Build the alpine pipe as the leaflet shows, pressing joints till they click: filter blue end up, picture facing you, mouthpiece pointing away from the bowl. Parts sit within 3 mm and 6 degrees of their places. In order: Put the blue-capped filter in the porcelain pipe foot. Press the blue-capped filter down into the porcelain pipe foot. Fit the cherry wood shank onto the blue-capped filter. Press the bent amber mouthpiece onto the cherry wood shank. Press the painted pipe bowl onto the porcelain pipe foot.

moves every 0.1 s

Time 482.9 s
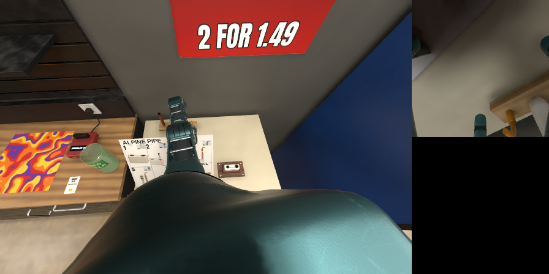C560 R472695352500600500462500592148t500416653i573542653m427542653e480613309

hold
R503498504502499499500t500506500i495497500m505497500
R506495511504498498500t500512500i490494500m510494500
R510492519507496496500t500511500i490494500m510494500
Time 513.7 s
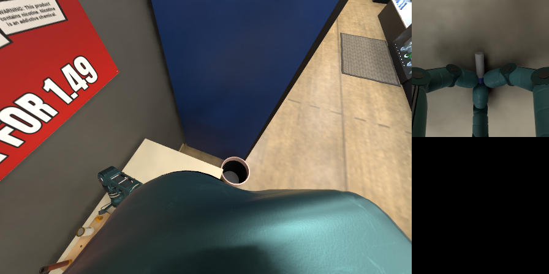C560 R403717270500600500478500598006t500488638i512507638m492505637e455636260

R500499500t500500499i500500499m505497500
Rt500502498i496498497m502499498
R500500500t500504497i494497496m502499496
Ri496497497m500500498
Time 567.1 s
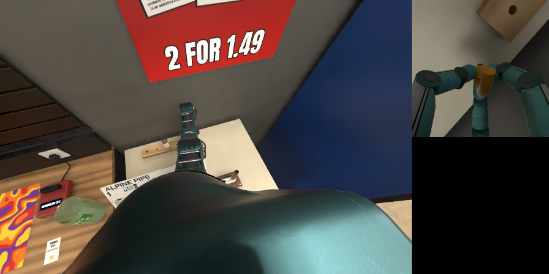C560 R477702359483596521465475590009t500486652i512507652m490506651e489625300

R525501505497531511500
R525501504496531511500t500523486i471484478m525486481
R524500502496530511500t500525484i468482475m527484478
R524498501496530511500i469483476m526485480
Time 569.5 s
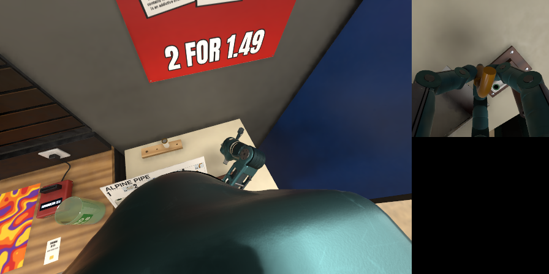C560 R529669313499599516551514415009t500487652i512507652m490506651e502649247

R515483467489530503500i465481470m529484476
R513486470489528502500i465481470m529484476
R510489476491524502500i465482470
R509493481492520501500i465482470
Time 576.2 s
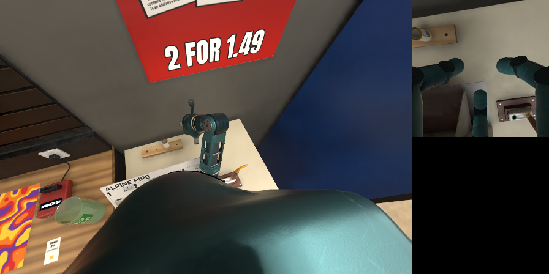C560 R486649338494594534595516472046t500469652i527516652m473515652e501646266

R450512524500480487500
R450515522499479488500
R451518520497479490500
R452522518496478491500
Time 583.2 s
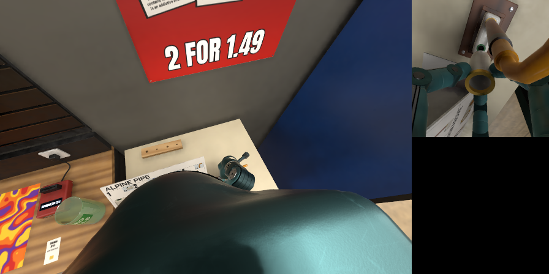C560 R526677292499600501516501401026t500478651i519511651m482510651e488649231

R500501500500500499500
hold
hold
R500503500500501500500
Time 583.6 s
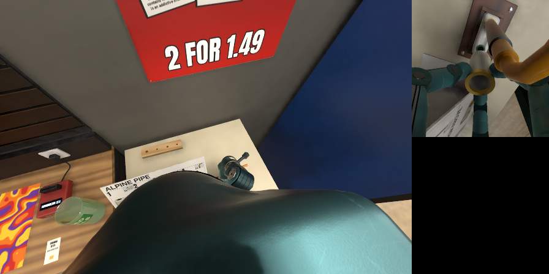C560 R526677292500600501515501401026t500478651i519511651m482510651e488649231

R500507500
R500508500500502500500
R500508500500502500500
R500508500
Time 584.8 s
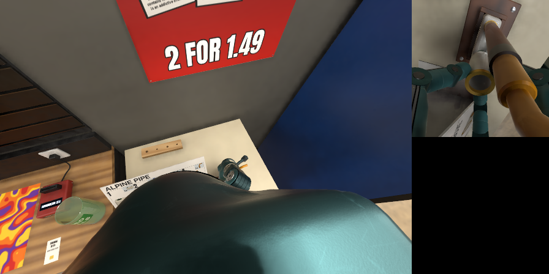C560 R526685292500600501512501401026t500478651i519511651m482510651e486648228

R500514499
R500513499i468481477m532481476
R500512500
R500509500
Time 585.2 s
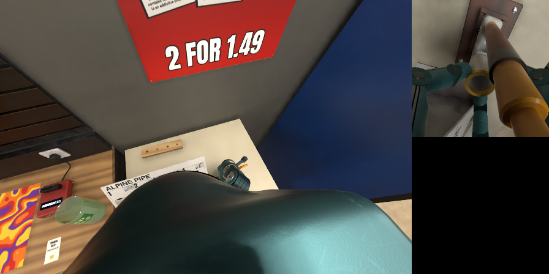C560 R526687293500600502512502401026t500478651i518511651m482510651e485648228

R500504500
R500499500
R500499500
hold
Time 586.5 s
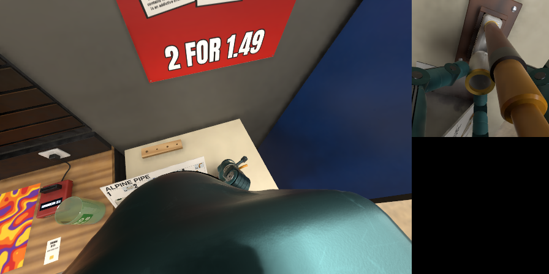C560 R526687292500600501512501401032t500475651i521512652m480512652e485648227

R500498500t500495500i504503500m495503500
R500497500t500490500i509505500m490506500
R500491500t500492501i508505501
R501485499500499501500t500495501
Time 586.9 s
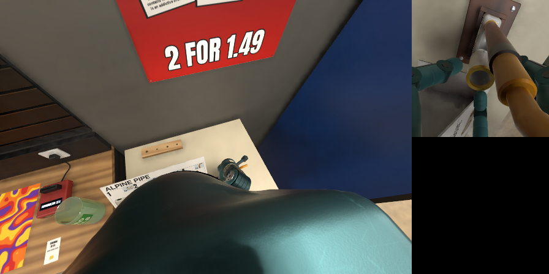C560 R526684292500600501512501401050t500466652i529517652m471517652e486648228

R503481491503498502500t500498501
R506481481506497502500
R512484472509496501500i501501500
R517489467511496499500
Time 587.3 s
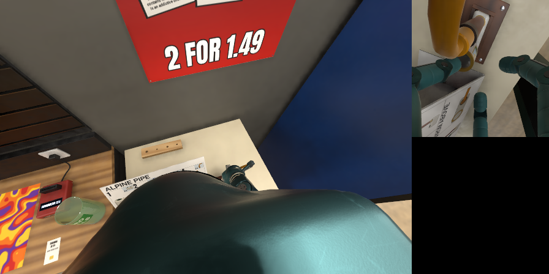C560 R530676283498599512517512402054t500465652i530517652m469518652e481648231

R525492469510499493500m500500501
R533494476508502487500
R538495483505504485500
R539496488502506484500
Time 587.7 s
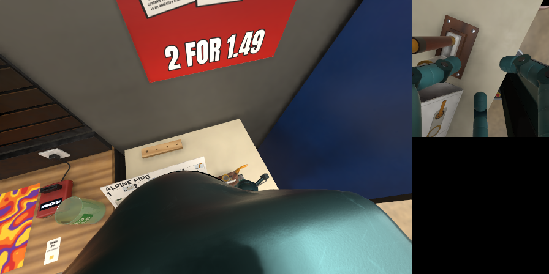C560 R542673274513597523517520404054t500465652i531518652m469518653e478648238

R540496490500508484500
R539495490499509485500
R537494490499509488500
R533495492500508491500
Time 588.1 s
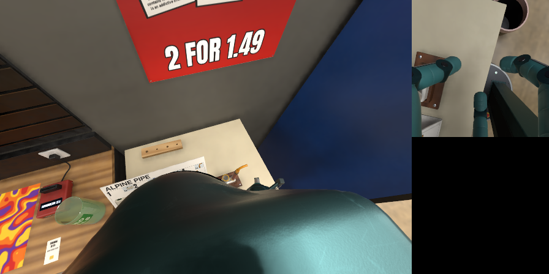C560 R562671269537591519508517402054t500465652i531518652m469518653e481648239

R527496494500506494500
R520497495499504496500
R512498497499503497500
R504500499
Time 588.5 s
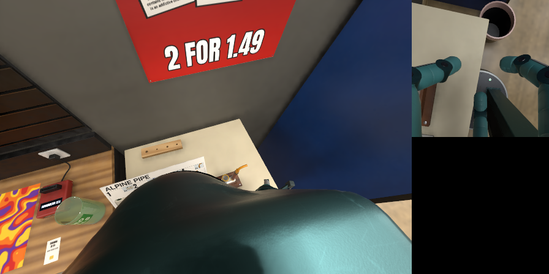C560 R569670268543589516503516401054t500465652i531518652m469518653e485649240

R500500500
hold
hold
hold
hold
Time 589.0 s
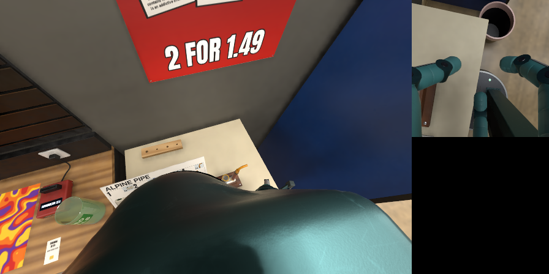C560 R569670268543589516503516401054t500465652i531518652m469518653e485649240

hold
hold
hold
hold
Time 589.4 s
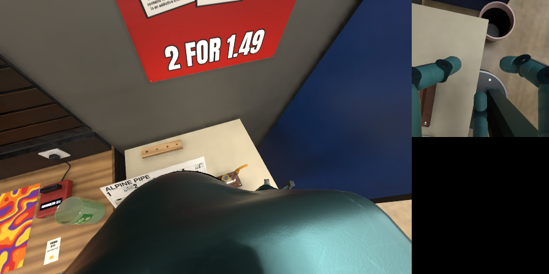C560 R569670268543589516503516401054t500465652i531518652m469518653e485649240

hold
hold
hold
hold
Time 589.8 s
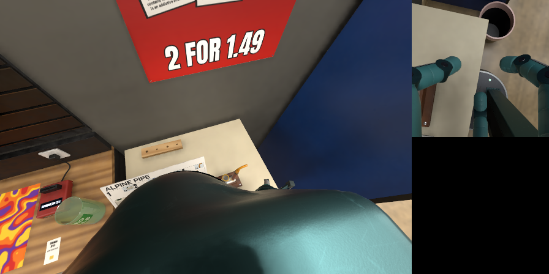C560 R569670268543589516503516401054t500465652i531518652m469518653e485649240

done
